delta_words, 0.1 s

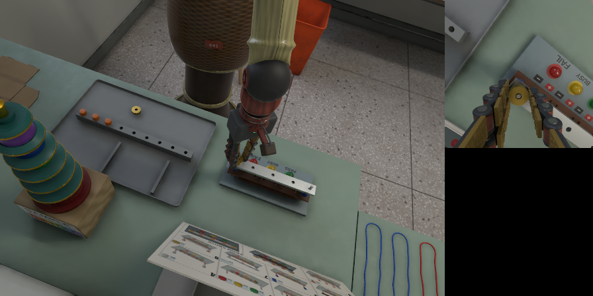R 125 634 372, 0 100 0, 93 0 37, 26. Base. Camera 743, 11 84 53, 99 -13 0

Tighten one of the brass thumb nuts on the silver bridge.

R down 1 away 1 ccw 8 open 10 B500500500
